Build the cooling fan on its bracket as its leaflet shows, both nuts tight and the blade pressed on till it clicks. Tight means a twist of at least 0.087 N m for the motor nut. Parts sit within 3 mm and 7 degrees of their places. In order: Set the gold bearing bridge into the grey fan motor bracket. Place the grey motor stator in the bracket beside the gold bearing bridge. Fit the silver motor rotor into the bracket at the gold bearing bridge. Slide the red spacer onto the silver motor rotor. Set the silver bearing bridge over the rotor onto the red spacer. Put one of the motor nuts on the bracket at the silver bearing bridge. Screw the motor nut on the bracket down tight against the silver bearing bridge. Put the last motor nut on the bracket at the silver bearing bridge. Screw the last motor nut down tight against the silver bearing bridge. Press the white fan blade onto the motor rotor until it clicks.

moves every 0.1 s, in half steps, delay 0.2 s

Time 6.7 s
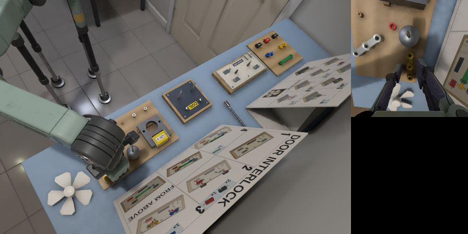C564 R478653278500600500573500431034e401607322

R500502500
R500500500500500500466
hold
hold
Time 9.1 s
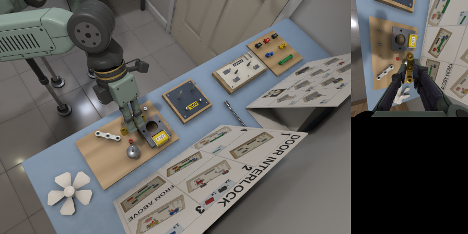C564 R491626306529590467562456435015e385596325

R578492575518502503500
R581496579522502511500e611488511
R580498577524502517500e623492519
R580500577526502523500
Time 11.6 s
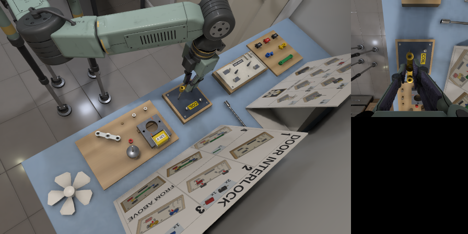C564 R531636344500600500560500420015e443596338

R500512500
hold
R500502500
hold
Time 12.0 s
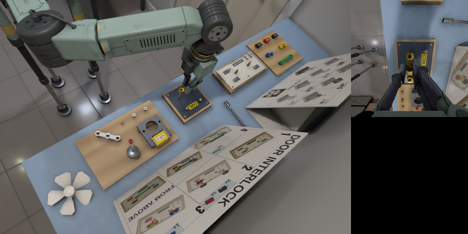C564 R530639344500600500560500420015e443597337

hold
R500516500
R500534500
R500548500
R500550500
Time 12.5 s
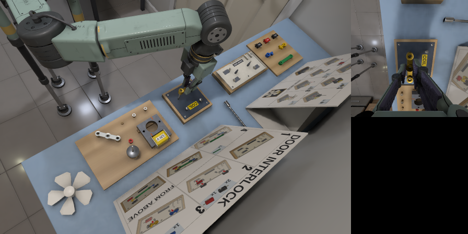C564 R530641344500600500560500420015e443598337

R500540500
R500528500
R500514500
hold
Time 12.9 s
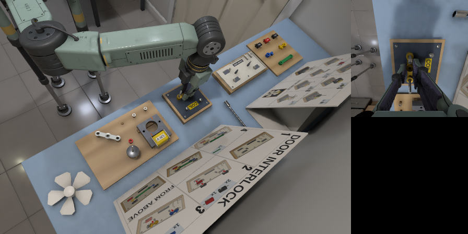C564 R531650344500600500560500420015e442602335

hold
R499504498500500500513
hold
R500502500
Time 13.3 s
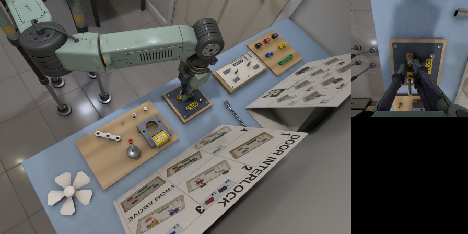C564 R531651344500600500560500420015e442603335

hold
hold
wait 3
R500486500
R500468500
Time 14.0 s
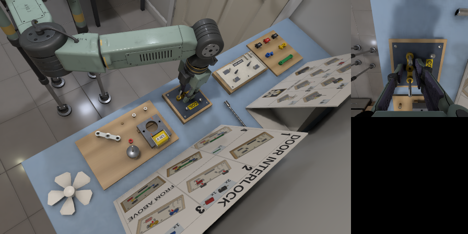C564 R530651344500600500560500420028e442603335

R500448500
R499436498500504500540
R497440497497514497540
R494452492492526493540
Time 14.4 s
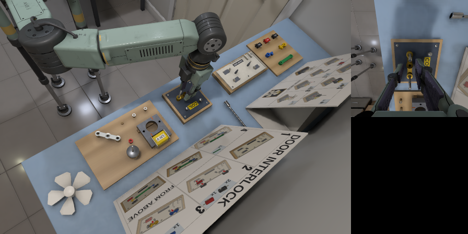C564 R530646344500600500560500420028e442600336

R487460484491534492540
R483466475492536491540
R479472471494536492540
R475476466494538489500
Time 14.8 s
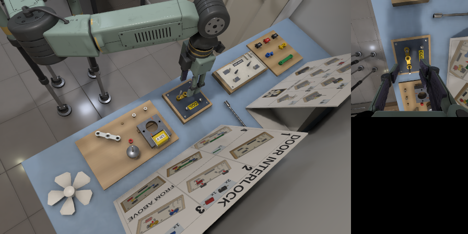C564 R529635342504600496546494411053e439594337

R474482467494538489500
R471486464494538489500
R474490464497536490500
R473494463497536490500
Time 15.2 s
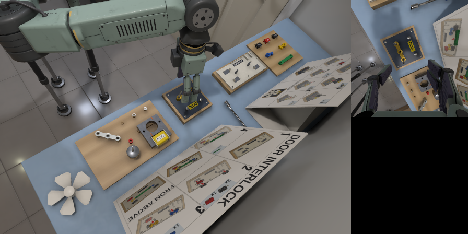C564 R524629336509599489520488403088e431590334

R470496463496536488500
R470500463496536488500e458502485
R471502464498536488500
R473506463500536487500
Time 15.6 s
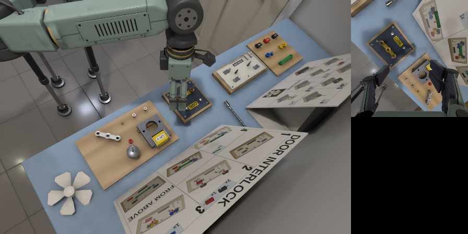C564 R518628328513598483492484402093e422588331

R470510463499536486500
R471514464497536487500
R472518466499536486500
R475520469499534486500
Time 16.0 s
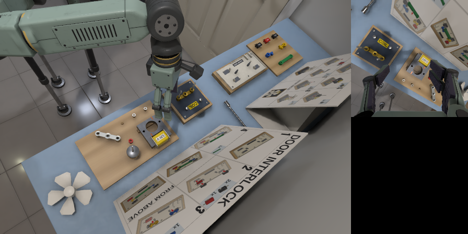C564 R512629320517596478465485407093e413589328

R475524469500536484500
R479528473500536484500
R484532477500536484500
R489532486499532483500
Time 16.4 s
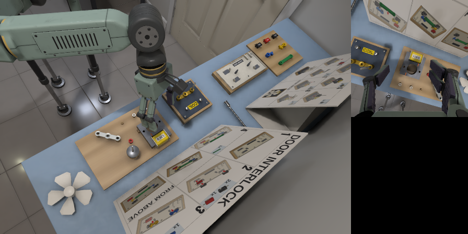C564 R507633313521594472441490420093e405590327

R492532491500528484500
R497532497501520489500
R499526498501510494500
R500518500
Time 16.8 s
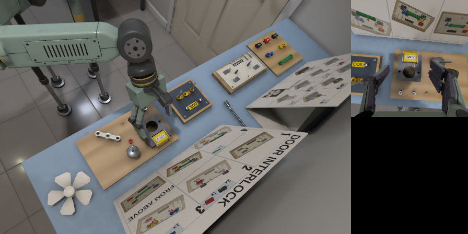C564 R504640310525591467423498436093e399593325

R500510500
hold
hold
hold
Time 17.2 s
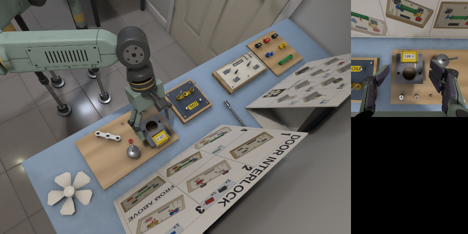C564 R504644310526591466420500439093e398595325

hold
R500516500
R502532499
R502538499
R500532500
R498522501
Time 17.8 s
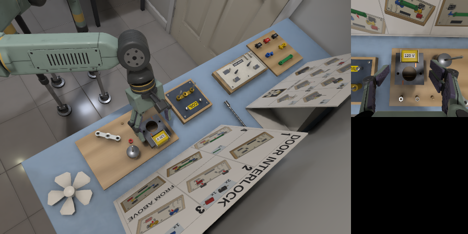C564 R504647310526591466420500439093e399597324

R498514501
R500508500
hold
hold
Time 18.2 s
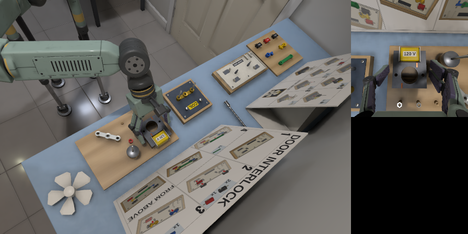C564 R504652310526591466421500439093e398599324

R500498500500500500460
R500498500500500500460
R500500500500500500460
R500500500500500500460
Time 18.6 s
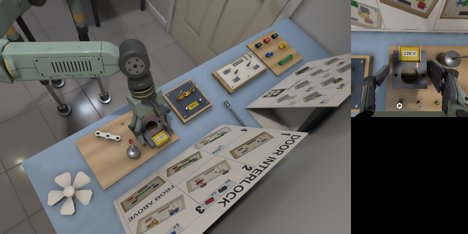C564 R504653310526591466421500439092e398599323

R500500500500500500460
R500500500500500500460
R500500500500500500490
R500500500500500500490
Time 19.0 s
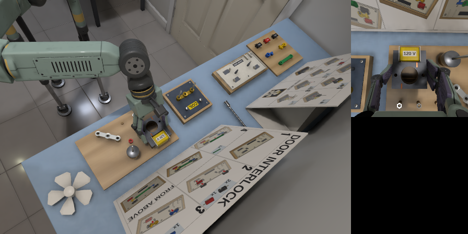C564 R504653310526591466421500439076e398599323

R500500500500500500490
hold
hold
hold
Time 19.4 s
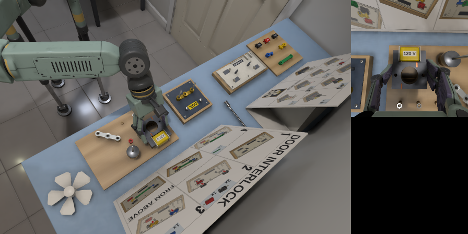C564 R504653310526591466421500439076e398599323

hold
R500486500
R501468502
R514440514
R528422532
R543420550499500498500
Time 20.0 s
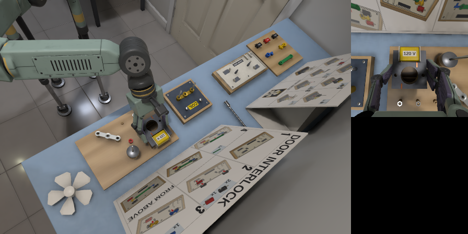C564 R504649310525591467420500439076e399598324

R553428563
R560438572e568478517
R564446574e578502514
R564456574e581504517
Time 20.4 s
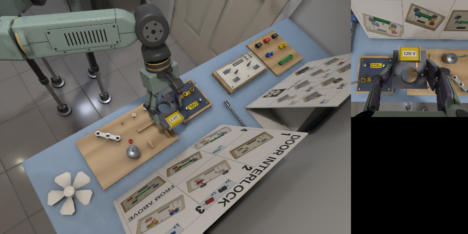C564 R514635321525591467420500440076e408590327

R564466574e578490527
R558484569
R546506558
R525528528499502498500
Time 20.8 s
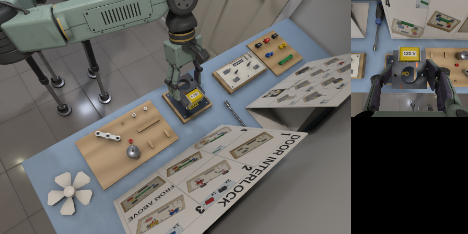C564 R527627336525591467420500440076e425589331

R509536511
R498528501
R497516500
hold
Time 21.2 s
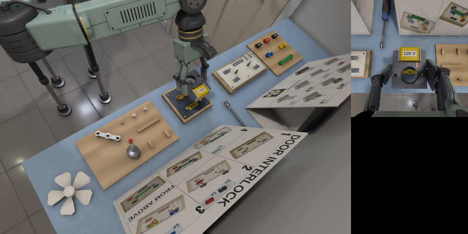C564 R532633342525591467420500440076e432591334

R498498501
hold
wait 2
R498502501497498500500
R498510501
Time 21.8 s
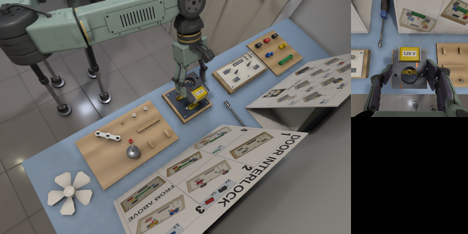C564 R532635342525591467420500440076e432592333

R500510500
R500508500
R498506501
R498508501
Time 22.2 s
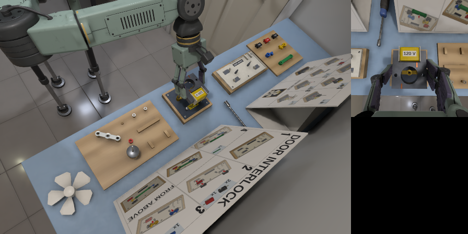C564 R532637342525591466420500439076e432593333

R498504501
hold
hold
hold
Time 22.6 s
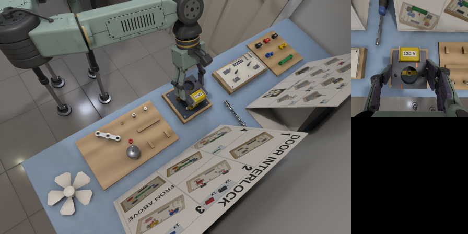C564 R532640342525591466420500439076e432594333

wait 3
R500492500
hold
R498494501
hold
R498498501
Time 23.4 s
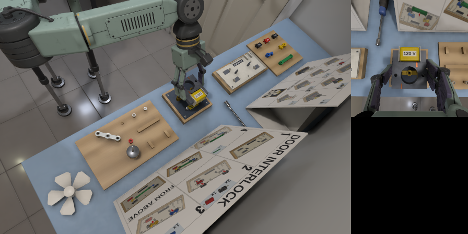C564 R532639342525591466420500440076e432593333

R500508500
R498522501
R498532501
R498532501
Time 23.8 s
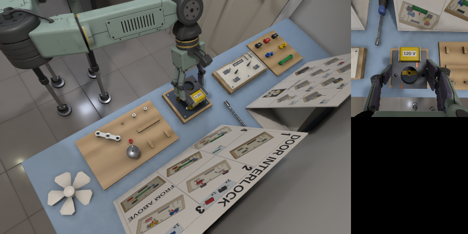C564 R532641342525591466420500440076e432594333

R498524501
R498514501
hold
R500498500
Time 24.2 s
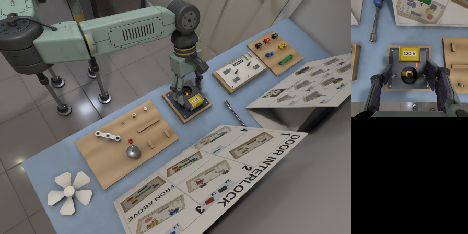C564 R532648342525591466420500439076e432597332

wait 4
R500500500500500500512
hold
hold
hold
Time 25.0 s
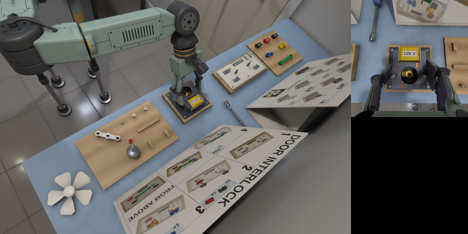C564 R532648342526591466420500439076e432598331

hold
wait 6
R500502500
hold
hold
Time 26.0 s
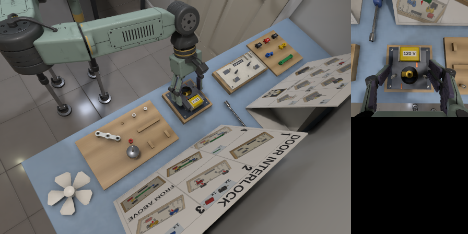C564 R532648342526591466420500439088e432598331

hold
R500484500
R500468500500500500460
R499448498502500499460
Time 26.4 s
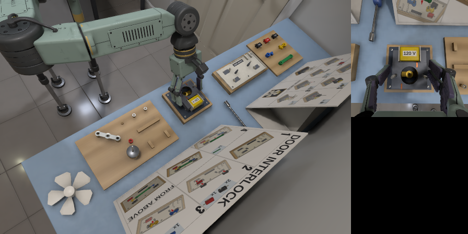C564 R532648342526591466420500439088e432598331

R494436492503500497460
R475434472503498497500
R456440448503496495500
R442452431503496495500
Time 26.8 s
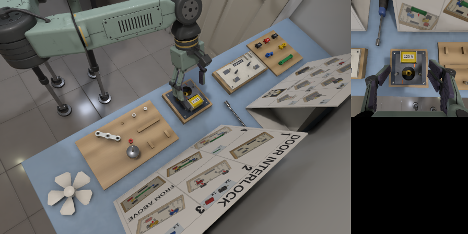C564 R531637341527591467421502439088e431594332

R436462423502498496460
R433470420500498497460
R432474419499498498460
R432478419497500503467
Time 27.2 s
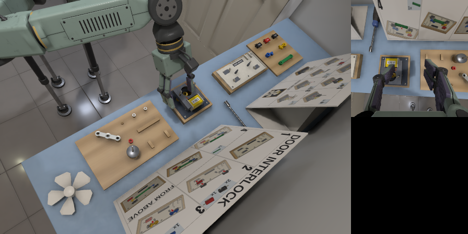C564 R519627326531590469422505437066e416591328

R431482417497500505500e444506494
R430486415497500505500
R428492414497500505500
R432500419497500505500
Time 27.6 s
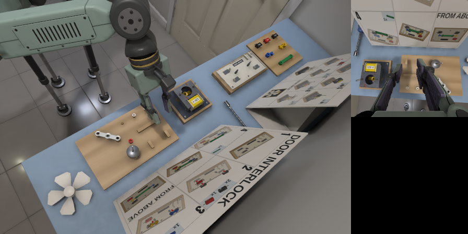C564 R505623309530590468423503437030e401592326

R440512428
R459530449500500503500
R480542475501498502500
R495534494
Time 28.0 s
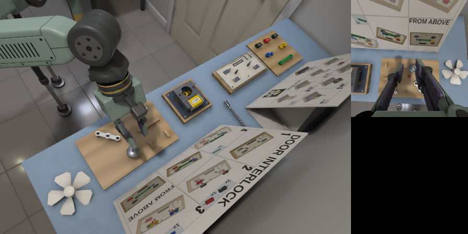C564 R491624292527590467423500437029e390594325

R499522498
hold
R500504500
hold
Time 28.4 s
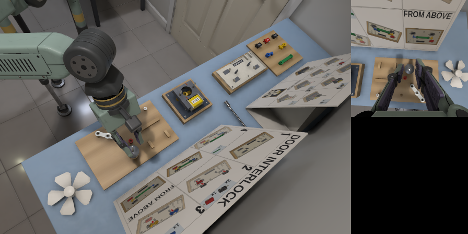C564 R490630291527591468423500436029e387598324

hold
hold
R500522500500500500496
R500546500
R500556500
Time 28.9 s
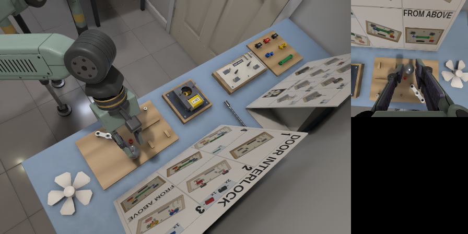C564 R490630291527591468423500436029e387598324

R500550500
R500532500
R500520500
hold
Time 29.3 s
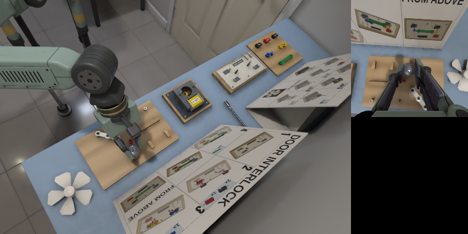C564 R490640291527591468423500436025e386603323

hold
R500498500500500500475
hold
R500500500
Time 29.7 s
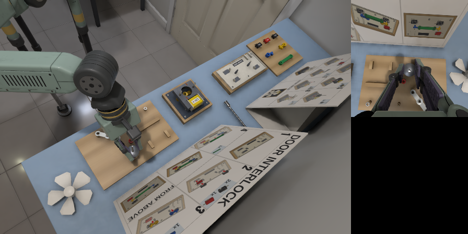C564 R490643291527591468423500436024e385604323

hold
hold
hold
hold
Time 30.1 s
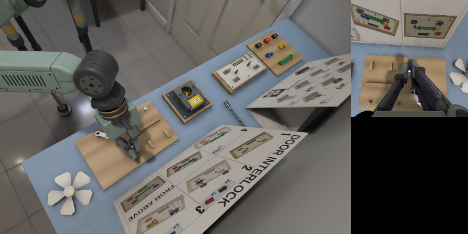C564 R490643291527591468423500436005e385604323

hold
hold
hold
R500486500
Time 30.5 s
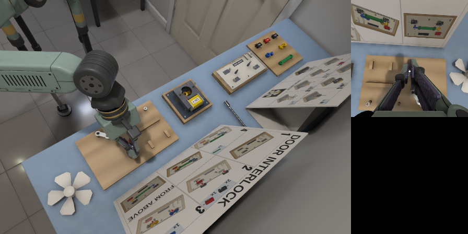C564 R490643291527591468423500436004e385604323

R501468502
R509448511498494501500
R518440526498488501500
R537442550498484501500
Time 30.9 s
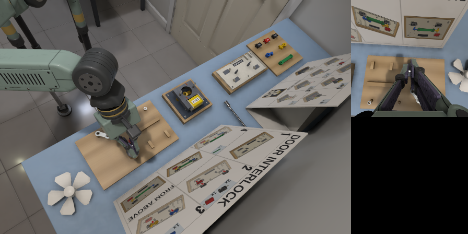C564 R490640291527591468423500436004e386603323

R554450570498480501500e542480502
R563462578497480500500
R564472580500480500500
R565476581500480500500
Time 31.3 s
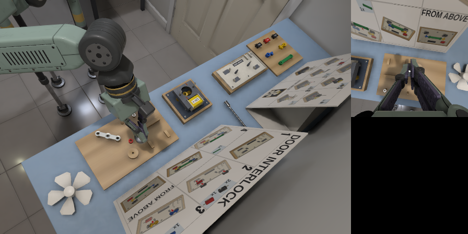C564 R497628300530590470431499428004e392597324

R566478585499478498500
R565482584500478500500
R566484585503478500500
R566490585503480500500
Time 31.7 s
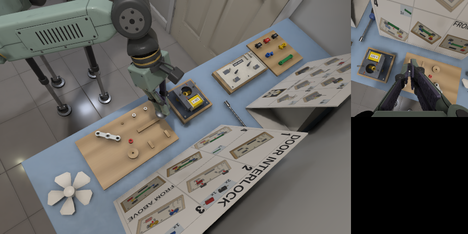C564 R510623317534590473442498418004e403593325

R564498582502480499500
R557510575502480499500
R548524564502480499500
R528538539502486499500
